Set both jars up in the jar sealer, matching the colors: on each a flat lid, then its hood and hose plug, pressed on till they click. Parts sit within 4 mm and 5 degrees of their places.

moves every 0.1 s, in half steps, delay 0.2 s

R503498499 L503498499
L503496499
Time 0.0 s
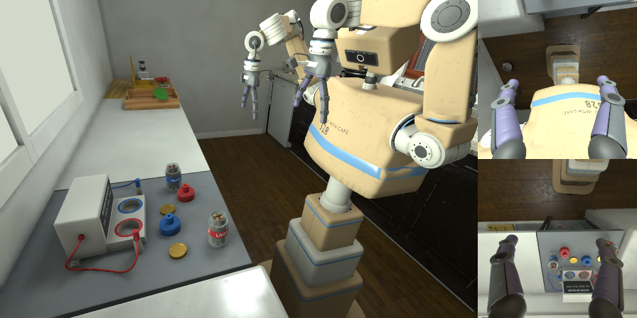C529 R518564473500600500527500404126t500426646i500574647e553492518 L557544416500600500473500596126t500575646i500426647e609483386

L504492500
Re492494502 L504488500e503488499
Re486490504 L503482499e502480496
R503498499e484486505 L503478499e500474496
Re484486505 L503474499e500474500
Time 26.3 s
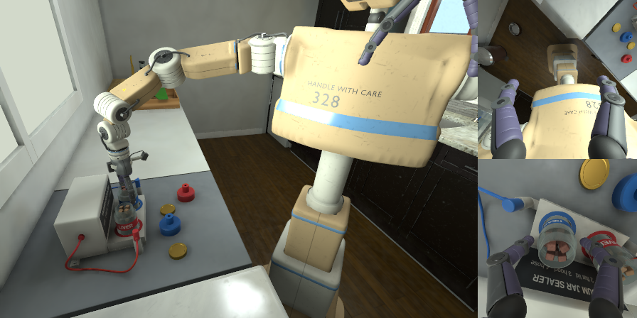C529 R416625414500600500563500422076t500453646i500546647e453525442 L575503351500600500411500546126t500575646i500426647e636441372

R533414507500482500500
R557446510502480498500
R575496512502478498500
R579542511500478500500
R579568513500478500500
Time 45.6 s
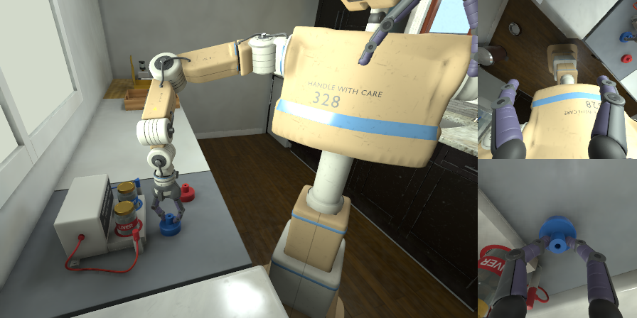C529 R455636397500600500598500482021t500482647i500519648e454528437 L575503351500600500411500546126t500575646i500426647e636441372

Rt500529485i500461477
hold
hold
R502478500
R502456502
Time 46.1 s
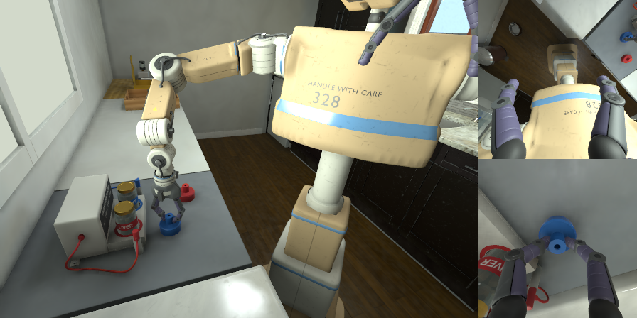C529 R455636397500600500598500482017t500483646i500517646e454529437 L575503351500600500411500546126t500575646i500426647e636441372

R496428503e491462521
R487410508500502500500e490450529
R470402516500504500500
R452410524500506500500
R431422531500506500500
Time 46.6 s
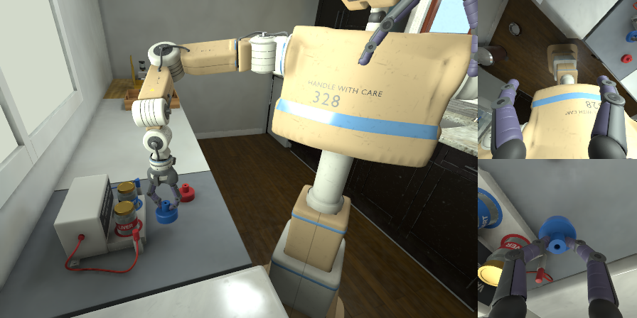C529 R453623398500600500598500481017t500483646i500517646e452521442 L575503351500600500411500546126t500575646i500426647e636441372

R420436538502506500500
R414446539502506500500
R412450539502506500500
R410458540
R414472541500504502500
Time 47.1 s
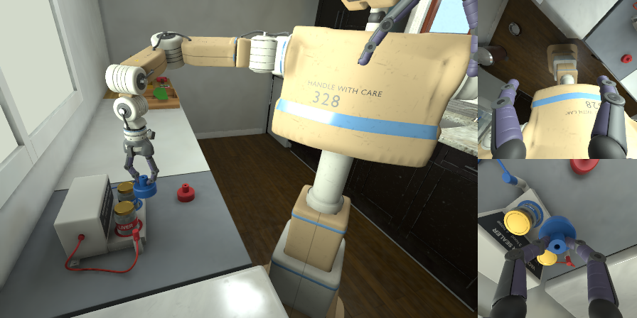C529 R432604407500600500597500475017t500483646i500517646e452514452 L574503351500600500411500546126t500575646i500426647e636441372

R435498530
R463522519
R485522508
R497508504502500502500
R504496501
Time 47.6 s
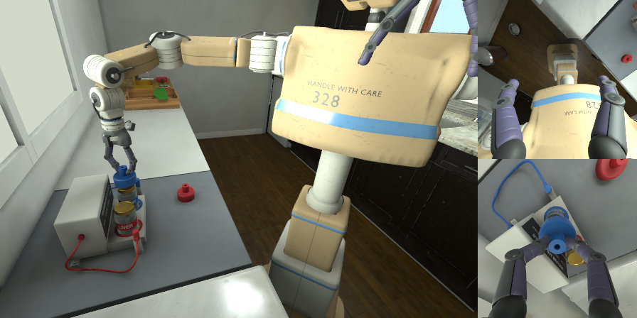C529 R416603414501600500596499473017t500483646i500517646e452513449 L574503351500600500411500546126t500575646i500426647e636441372

hold
hold
hold
R502504500
R502512500
R504520501
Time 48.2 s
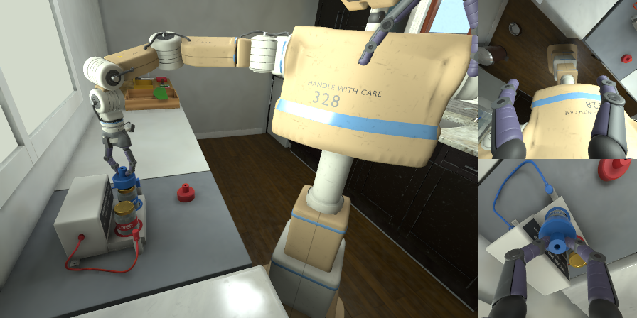C529 R415603414500600500596500473017t500483646i500517646e452514449 L575503351500600500411500546126t500575646i500426647e636441372

R506524501
R504526501
R504526503
R504522503
R504520501
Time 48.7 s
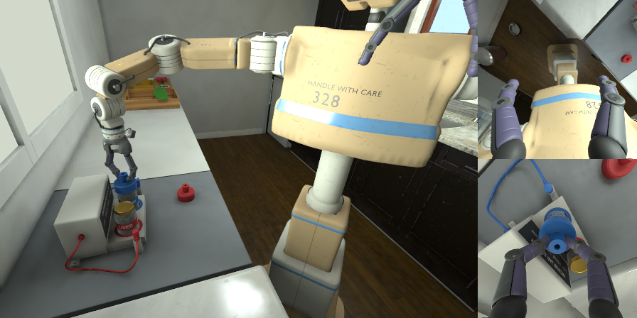C529 R415609414500600500596500473017t500483646i500517646e452516447 L575503351500600500411500546126t500575646i500426647e636441372

R506518501
R504522501
R504526501
R504528501
hold
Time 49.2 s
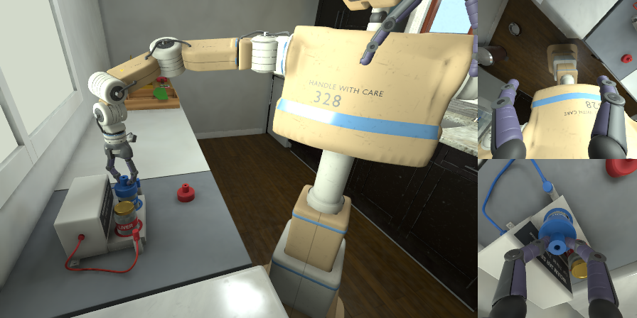C529 R415612414499600500596501473017t500483645i500517645e452518445 L575503351500600500411500546126t500575646i500426647e635441372

R498500500500500500500
hold
hold
hold
hold
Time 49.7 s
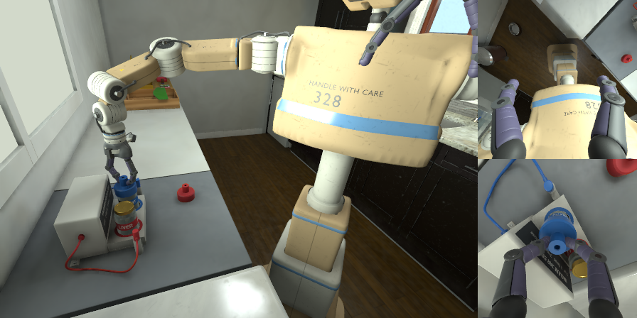C529 R415612414499600500596501473017t500483645i500517645e452518445 L575504351500600500411500546126t500575646i500426647e635441372

hold
R502500502
R502498502
hold
R504496501
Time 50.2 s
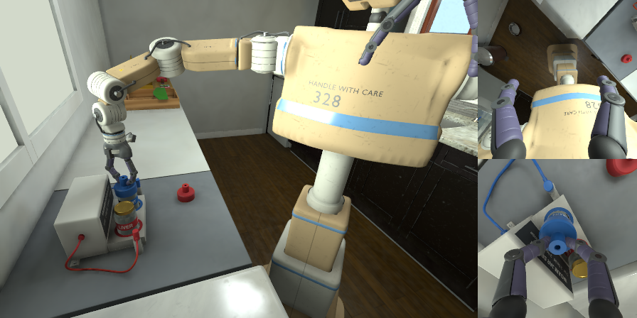C529 R415612414499600500596501473017t500483645i500517646e452518445 L575503351500600500411500546126t500575646i500426647e635441372

R506494501
hold
R504488503
R504484503
hold
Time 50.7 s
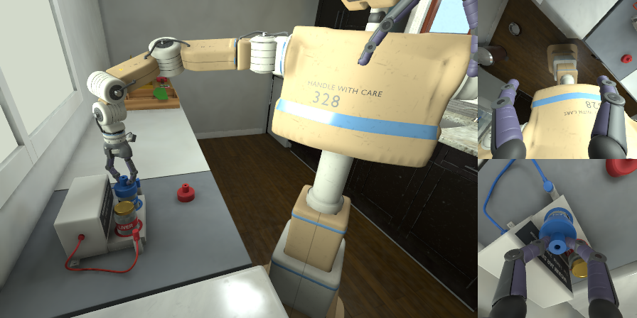C529 R415612414499600500596501473017t500483645i500517646e452518446 L574503351501600500411500546126t500575646i500426647e636441372

hold
hold
R504496501t500526486i500462478
R504502501t500513495i500480492
R504506501t500499500i500500501
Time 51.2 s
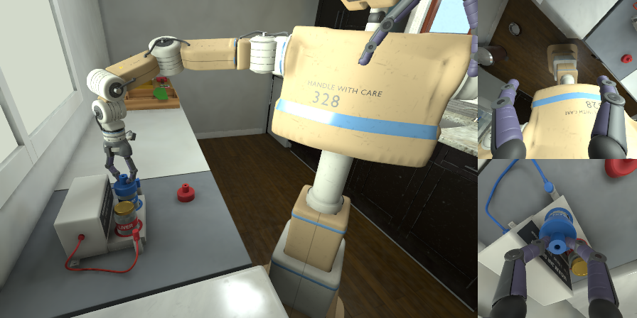C529 R415611414499600500596501473017t500483645i500517646e452517447 L575503351500600500411500546126t500575646i500426647e636441372

R504504503t500498500i500502500
Rt500496500i500504500
Rt500492500i500508500
R504498501t500491500i500509500
Rt500494500i500507500
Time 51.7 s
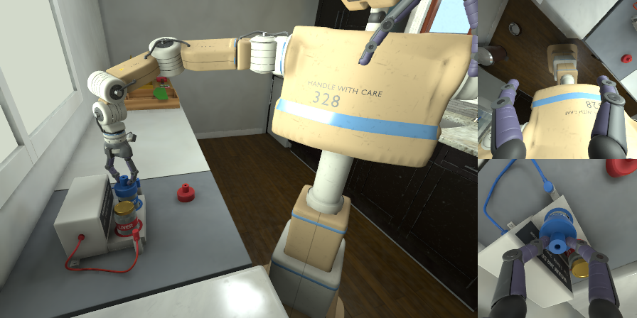C529 R415612414499600500596501473025t500479646i500521646e452518447 L575503351500600500411500546126t500575646i500426647e636441372

R504494501i500504500
R504476501
R506452503
R513426506500498500500i500499500
R524414513
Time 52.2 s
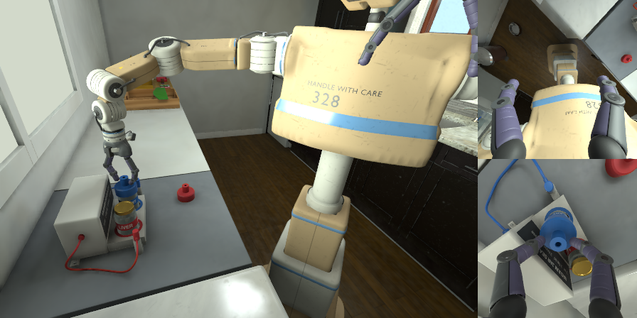C529 R415610414499600500596501473039t500472646i500528646e452517447 L575503351500600500411500546126t500575646i500426647e636441372

R551442529500496500500e504474557 Le492502497
R575484542500496498500
R586524550500496498500
R582546549500496498500
R578556547500496498500
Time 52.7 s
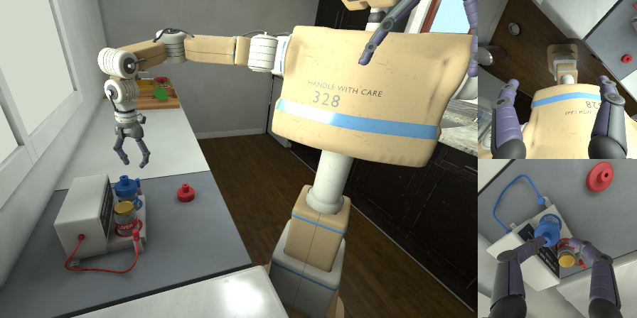C529 R426598420499600499597501475038t500472646i500527646e453511461 L575503351500600500411500545126t500575646i500426647e636441372

R579558545500494498500
R581558545
R579556545500496498500
R576556547500496498500
R573554544
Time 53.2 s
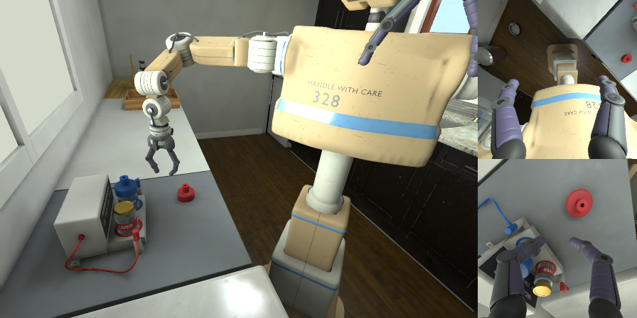C529 R445613432499600500598501479038t500472646i500527646e457515475 L575503351500600500411500546126t500575646i500426647e635441372

R560548534498498500500
R541538524
R521520511
hold
hold
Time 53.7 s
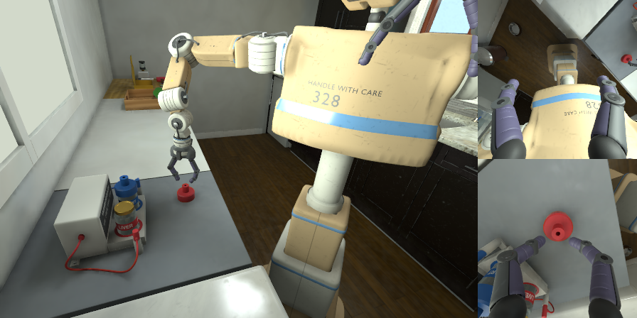C529 R459626441500600500598500481038t500472646i500527646e459516479 L575503351500600500411500546126t500575646i500426647e635441372

R504496503
R504500503
R502512502
R500524502
R500530500
R502532500500500500500
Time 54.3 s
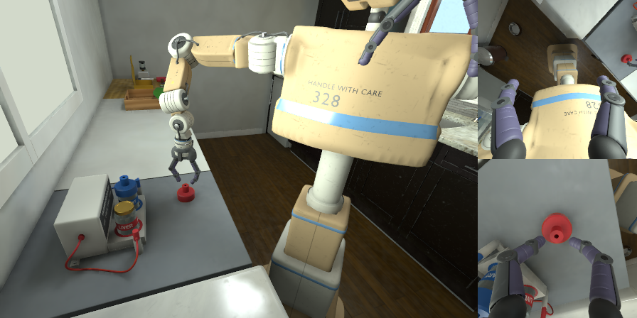C529 R460628441500600500598500481038t500472646i500527646e459517478 L575503351500600500411500546126t500575646i500426647e635441372

R502526500
R504520503
R504508503500500500500
hold
hold
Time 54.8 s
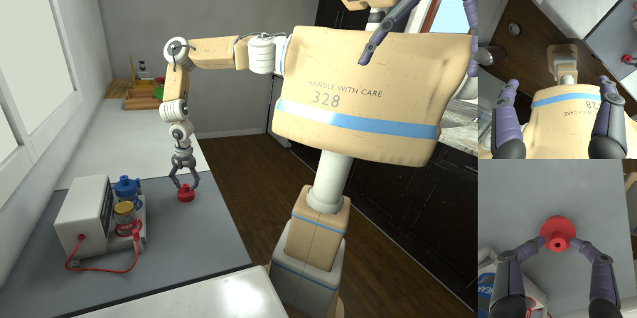C529 R459635441500600500598500481038t500472646i500527646e456519472 L575503351500600500411500546126t500575646i500426647e635441372

hold
R502498500
Rt500505500i500495500
Rt500511500i500489500
Rt500511500i500489500
Rt500511500i500489500
Rt500504498i500492497
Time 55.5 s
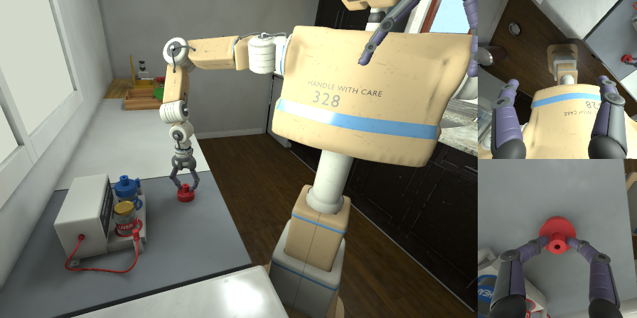C529 R459636441500600500598500481025t500479646i500521646e456520472 L575503351500600500411500546126t500575646i500426647e635441372

Rt500514493i500477489
Rt500524487i500463478
Rt500527486i500463478
Rt500527486i500462478
Ri500463478
hold
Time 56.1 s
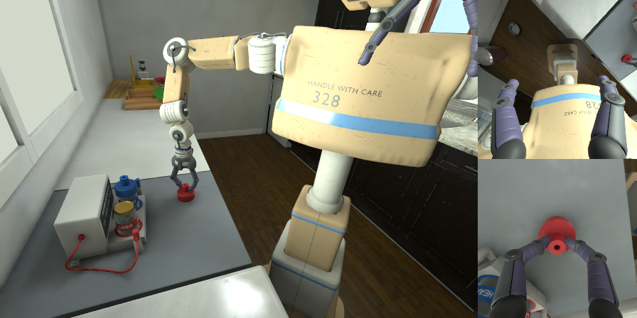C529 R459636441500600500598500481018t500482645i500517646e456520472 L575503351500600500411500546126t500575646i500426647e635441372

hold
R502476500
R500456498
R492432483
R479418465500502500500
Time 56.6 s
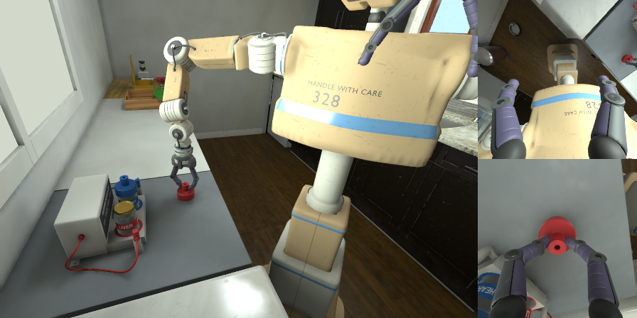C529 R459633441500600500598500481018t500483645i500517646e457519473 L574503351500600500411500546126t500575646i500426647e635441372

R464422441
R450436423502504500500
R445448414502506500500
R443450412
R447450414500504500500
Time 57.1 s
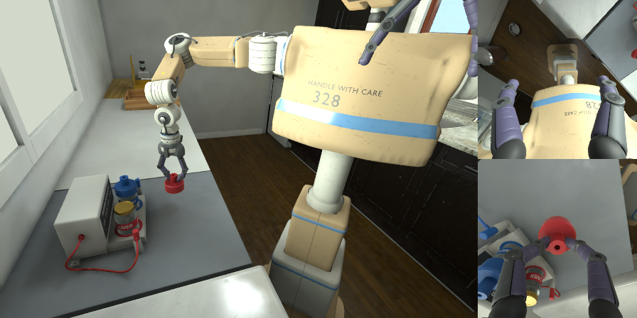C529 R450616427500600500598500479018t500483645i500517646e456516473 L575503351500600500411500545126t500575646i500426647e635441372

R447448414500506500500
R447448416
R445450414500504502500
R445458412500504502500e501476391 Le496502499
R447470414500504502500e510474384
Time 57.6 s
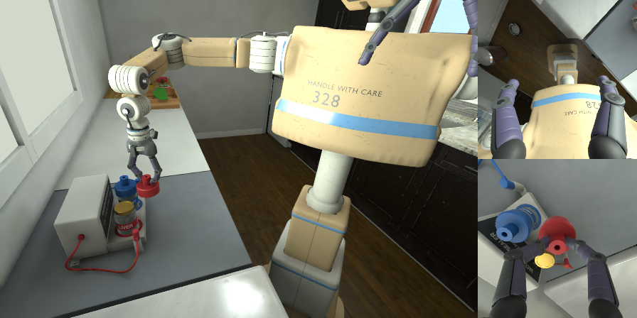C529 R435604405501600500597499475018t500483645i500517646e452514453 L575503351500600500411500546126t500575646i500426647e636441372

R458494438
R475518462
R489520488
R498508500 L503498504
hold
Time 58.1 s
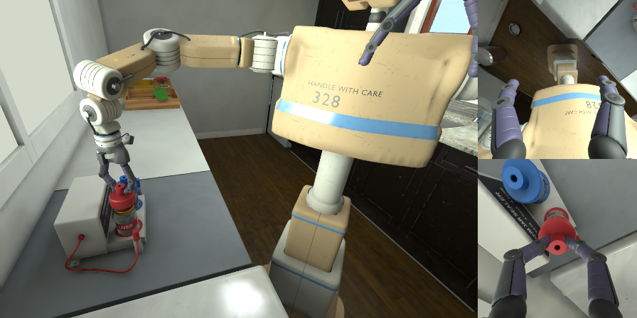C529 R425603389501600500596499473018t500483645i500517646e454512430 L575503350500600500411500546126t500575646i500426647e636441372

hold
R506502501
R508510501
R506520503
R506526503
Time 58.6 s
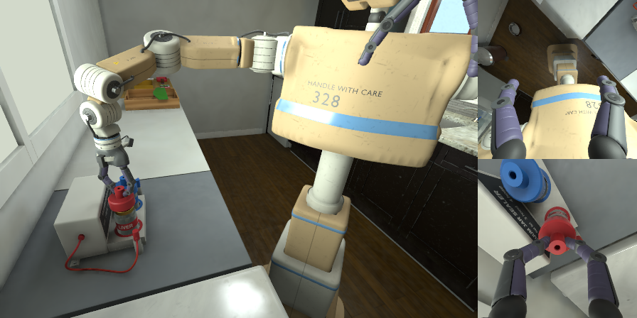C529 R424604388500600500596500473018t500483645i500517646e454513428 L575503351500600500411500546126t500575646i500426647e636441372

R504528503500500502500
R504526503
R504522501
R506520503
R506518503
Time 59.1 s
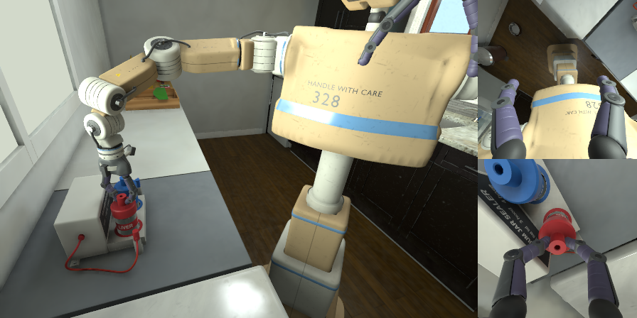C529 R424611389500600500596500473018t500483645i500517646e455517427 L574503351500600500411500546126t500575646i500426647e636441372

R504522503
R504526503
R504528503
hold
R504526503
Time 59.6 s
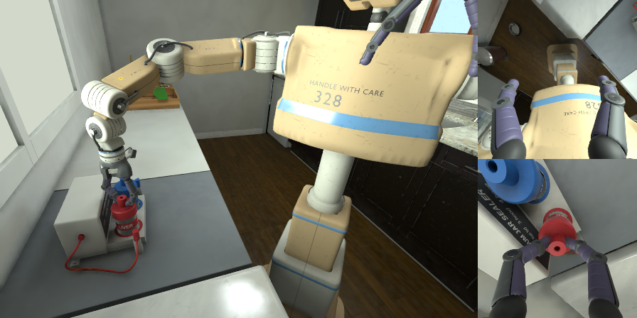C529 R424613388499600500596501473017t500483644i500517644e455519426 L575503351500600500411500546126t500575646i500426647e635441372

R504516503
R506504503
R506492503
R506484503
hold
